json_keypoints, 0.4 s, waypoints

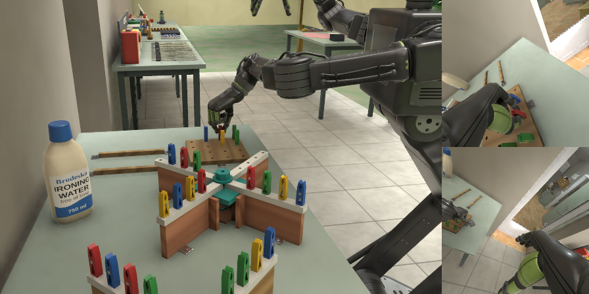R 353 -383 383, 0 0 -100, 100 0 0, 96, tips 15 -12 123, 21 106 124, 4 106 125, -13 107 122, -28 104 102. L 527 -109 50, 1 -1 -100, -98 -22 -1, 0, tips 15 -35 124, 17 -56 125, 7 -44 72, -10 -40 64, -21 -39 58. Base. Camera 506 1062 464, 1 -93 -38, -100 -2 0
{"right": {"points": [353.3, -383.6, 502.8, 294.8, -383.4, 383.1, 410.8, -383.3, 382.5], "thumb": [14.9, -12.1, 123.1], "index": [21.1, 105.7, 124.2], "middle": [3.9, 106.3, 125.3], "ring": [-12.5, 106.7, 121.6], "little": [-28.2, 104.4, 102.2]}, "left": {"points": [525.8, -108.5, 169.6, 517.2, -111.6, 49.6, 536.7, -107.2, 49.7], "thumb": [15.3, -35.3, 124.1], "index": [16.6, -55.8, 125.3], "middle": [6.7, -43.6, 71.8], "ring": [-9.6, -40.1, 64.3], "little": [-20.9, -39.3, 58.0]}, "base": [0.0, 0.0, 0.000]}

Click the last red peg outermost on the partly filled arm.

{"right": {"points": [353.4, -383.4, 502.9, 294.9, -383.3, 383.1, 410.9, -383.2, 382.6], "thumb": [14.9, -12.0, 123.1]}, "left": {"points": [527.0, -106.6, 196.8, 518.1, -109.7, 76.8, 537.9, -105.1, 76.9], "thumb": [17.3, -53.3, 117.1], "index": [19.6, -37.8, 117.3], "middle": [6.7, -43.3, 67.9], "ring": [-9.6, -40.0, 59.7], "little": [-20.0, -40.3, 54.5]}}
